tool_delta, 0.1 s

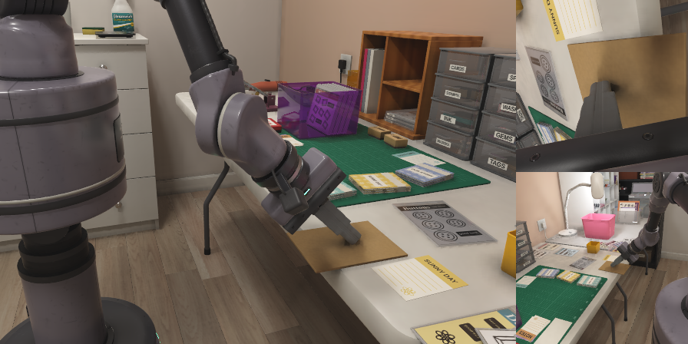R 147 315 554, 67 70 24, -66 71 -24, 0. Camera 1075, 1 37 93, 100 -2 0

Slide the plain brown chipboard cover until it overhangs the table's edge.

R499507492501500500501
